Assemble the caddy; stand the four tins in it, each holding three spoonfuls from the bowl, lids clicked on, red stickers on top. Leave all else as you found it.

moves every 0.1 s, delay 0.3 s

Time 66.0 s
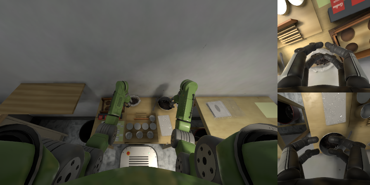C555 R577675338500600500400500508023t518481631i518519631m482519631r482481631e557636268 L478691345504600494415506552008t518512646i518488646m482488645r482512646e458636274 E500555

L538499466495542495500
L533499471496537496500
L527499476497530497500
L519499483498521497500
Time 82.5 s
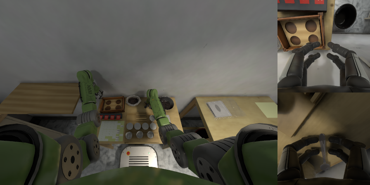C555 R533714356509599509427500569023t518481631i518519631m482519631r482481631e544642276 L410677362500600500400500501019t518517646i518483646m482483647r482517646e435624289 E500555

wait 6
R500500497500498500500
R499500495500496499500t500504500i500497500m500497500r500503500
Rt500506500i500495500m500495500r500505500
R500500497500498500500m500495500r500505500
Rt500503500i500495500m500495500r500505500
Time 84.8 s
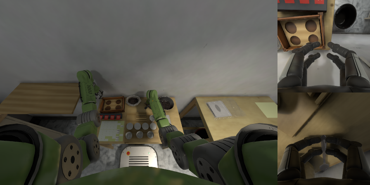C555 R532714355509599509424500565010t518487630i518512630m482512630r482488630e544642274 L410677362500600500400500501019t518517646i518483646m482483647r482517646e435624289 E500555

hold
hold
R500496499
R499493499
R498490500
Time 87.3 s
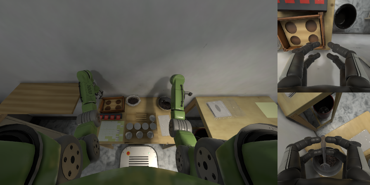C555 R591673348544589486458506409008t518487630i518511630m482510630r482489630e555630280 L410677362500600500400500501019t518517646i518483646m482483647r482517646e435624289 E500555

R499494510496484489500
R499497505498492494500
R500499501
hold
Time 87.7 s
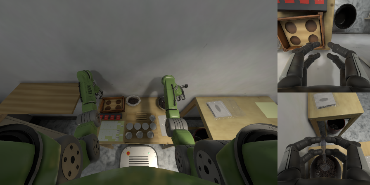C555 R593668357568573497495501400008t518487630i518511630m482510630r482489630e551630282 L410677362500600500400500501019t518517646i518483646m482483647r482517646e435624289 E500555

hold
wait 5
R499508499500500499500
R498518498500501498500t500502499i500497498m500496498r500504498
R498528498501502496500
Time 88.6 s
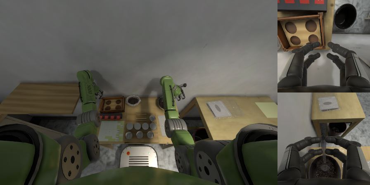C555 R593667358571571499499500400008t518487630i518511630m482510630r482489630e550631281 L410677362500600500400500501019t518517646i518483646m482483647r482517646e435624289 E500555

R497532499501502496500t500503499i500496498r500505498
R497529499501501497500m500496498
R497522499501501499500
R497522498500501510500r500505497
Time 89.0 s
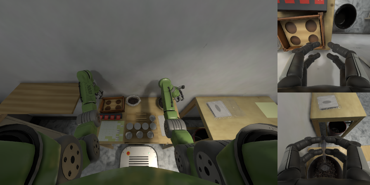C555 R593674358573568498498500400007t518488630i518511630m482510630r482489630e549632281 L410677362500600500400500501019t518517646i518483646m482483647r482517646e435624289 E500555

R496524498500500521500
R493524499501500526500
R491522499501500525500
R491516499501500522500
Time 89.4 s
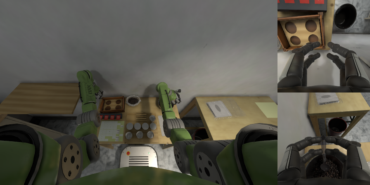C555 R591686357571570497495500400007t518488630i518511630m482510630r482490630e549634282 L410677362500600500400500501019t518517646i518483646m482483647r482517646e435624289 E500555

R492509499501500518500
R495503499500499516500
R497501499500499516500
R499500499500500517500
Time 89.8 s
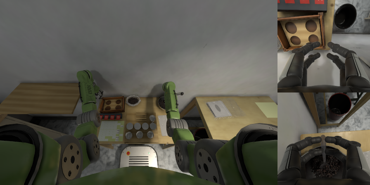C555 R587696358543590497495499400007t518488630i518511630m482510630r482490630e553634282 L410677362500600500400500501019t518517646i518483646m482483647r482517646e435624289 E500555

R501500499500501518500
R504499499500500520500
R507497499501500520500i500496498r500504498
R507492499501500517500
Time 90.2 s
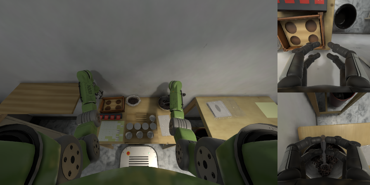C555 R584697357518598497496498400006t518488630i518510630m482510630r482490630e559632284 L410677362500600500400500501019t518517646i518483646m482483647r482517646e435624289 E500555

R504489498500500512500
R497492493500497506500
R488498486500494502500
R479501478500491500500
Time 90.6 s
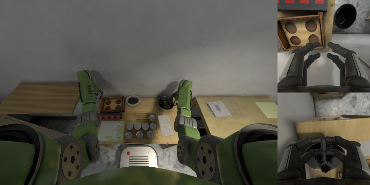C555 R586696357492600498497497400006t518488630i518510630m482509630r482490630e566629286 L409677362500600500400500501019t518517646i518483646m482483647r482517646e435624289 E500555

R474501472500488499500
R471501470500486499500
R470502470500486499500
R471502470500487499500
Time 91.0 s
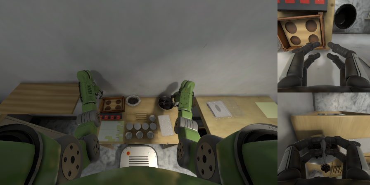C555 R581695352489599497505498400006t518488630i518510630m482509630r482490630e563632281 L409677362500600500400500501019t518517646i518483646m482483647r482517646e435624289 E500555

R472503471499488499500
R477502477499490500500
R483501484500493500500
R491500491500496500500
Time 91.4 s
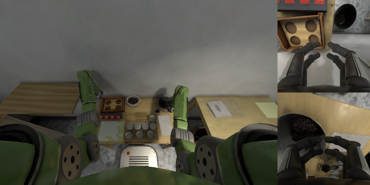C555 R569695340492600496525498403006t518488630i518510630m482509630r482490630e556636267 L410677362500600500400500501019t518517646i518483646m482483647r482517646e435624289 E500555

hold
hold
hold
hold
